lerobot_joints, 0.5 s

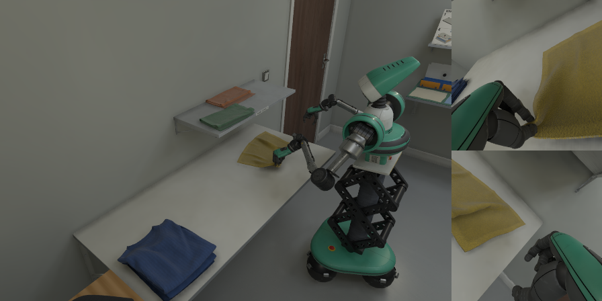R joints 25 45 -18 127 36 -79 25, 492 -199 147, 12 3 -99, 96 25 13, 28, tips 15 17 125, 15 76 125, 6 44 74, -10 40 66, -21 39 60. L joints 24 45 -37 120 1 -96 80, 480 256 51, 13 11 -99, -76 -62 -17, 0, tips 15 -35 125, 17 -50 125, 6 -45 63, -10 -43 56, -22 -42 51. Torso joints 261. Base. Camera -293 1720 1170, 53 -66 -53, -79 -61 -2
{"right_j1.pos": 24.6, "right_j2.pos": 44.6, "right_j3.pos": -17.9, "right_j4.pos": 126.5, "right_j5.pos": 36.4, "right_j6.pos": -78.8, "right_j7.pos": 24.7, "right_grip.pos": 29, "right_thumb_x.pos": 14.9, "right_thumb_y.pos": 17.1, "right_thumb_z.pos": 124.7, "right_index_x.pos": 15.2, "right_index_y.pos": 76.3, "right_index_z.pos": 125.5, "right_middle_x.pos": 6.4, "right_middle_y.pos": 43.7, "right_middle_z.pos": 74.3, "right_ring_x.pos": -9.7, "right_ring_y.pos": 40.5, "right_ring_z.pos": 66.3, "right_little_x.pos": -21.0, "right_little_y.pos": 39.1, "right_little_z.pos": 59.5, "left_j1.pos": 24.1, "left_j2.pos": 44.7, "left_j3.pos": -37.3, "left_j4.pos": 120.3, "left_j5.pos": 0.6, "left_j6.pos": -96.0, "left_j7.pos": 79.6, "left_grip.pos": 0, "left_thumb_x.pos": 15.4, "left_thumb_y.pos": -35.3, "left_thumb_z.pos": 124.6, "left_index_x.pos": 17.0, "left_index_y.pos": -50.3, "left_index_z.pos": 125.3, "left_middle_x.pos": 6.5, "left_middle_y.pos": -45.0, "left_middle_z.pos": 62.9, "left_ring_x.pos": -10.0, "left_ring_y.pos": -43.2, "left_ring_z.pos": 55.7, "left_little_x.pos": -22.1, "left_little_y.pos": -42.1, "left_little_z.pos": 50.8, "t1.pos": 261.0, "forward.pos": 0.0, "left.pos": 0.0, "turn_left.pos": 0.0}

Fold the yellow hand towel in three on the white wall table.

{"right_j1.pos": 24.1, "right_j2.pos": 44.9, "right_j3.pos": -17.4, "right_j4.pos": 126.5, "right_j5.pos": 36.8, "right_j6.pos": -78.4, "right_j7.pos": 24.5, "right_grip.pos": 29, "right_thumb_x.pos": 15.0, "right_thumb_y.pos": 17.1, "right_thumb_z.pos": 124.7, "right_index_x.pos": 14.9, "right_index_y.pos": 75.8, "right_index_z.pos": 125.4, "right_middle_x.pos": 6.1, "right_middle_y.pos": 43.9, "right_middle_z.pos": 74.1, "right_ring_x.pos": -9.7, "right_ring_y.pos": 40.5, "right_ring_z.pos": 66.3, "right_little_x.pos": -21.7, "right_little_y.pos": 39.2, "right_little_z.pos": 59.1, "left_j1.pos": 24.3, "left_j2.pos": 44.5, "left_j3.pos": -37.6, "left_j4.pos": 120.3, "left_j5.pos": 0.3, "left_j6.pos": -96.3, "left_j7.pos": 79.6, "left_grip.pos": 0, "left_thumb_x.pos": 17.7, "left_thumb_y.pos": -61.7, "left_thumb_z.pos": 113.5, "left_index_x.pos": 22.1, "left_index_y.pos": -23.6, "left_index_z.pos": 111.1, "left_middle_x.pos": 6.5, "left_middle_y.pos": -44.7, "left_middle_z.pos": 63.1, "left_ring_x.pos": -10.2, "left_ring_y.pos": -43.4, "left_ring_z.pos": 55.7, "left_little_x.pos": -21.7, "left_little_y.pos": -42.1, "left_little_z.pos": 50.7, "t1.pos": 261.0, "forward.pos": -22.4, "left.pos": 88.5, "turn_left.pos": 7.9}
